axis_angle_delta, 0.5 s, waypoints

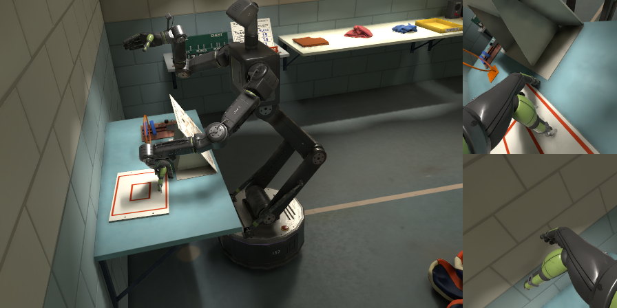R 539 -159 1254, 74 62 -26, 67 -73 17, 96, tips 15 -12 123, 21 106 124, 4 106 125, -13 107 122, -28 104 102. L 523 217 727, 4 8 -100, 47 88 9, 96, tips 9 11 123, 24 -106 124, 9 -107 125, -10 -40 65, -21 -39 59. Base. Camera 585 1723 1724, -21 -84 -51, -96 28 -6

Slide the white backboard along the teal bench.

right position: 0.0 0.1 0.0; rotation: -0.80 -0.52 -0.30 0.1
left position: -0.6 2.4 -0.1; rotation: 0.02 -0.03 1.00 7.7; thumb: 1.2 0.3 0.0; index: 0.0 0.0 0.0; middle: -0.6 0.2 0.0; ring: -0.1 0.1 0.0; little: -0.1 0.0 0.0
base: 0.0 0.0 0.0
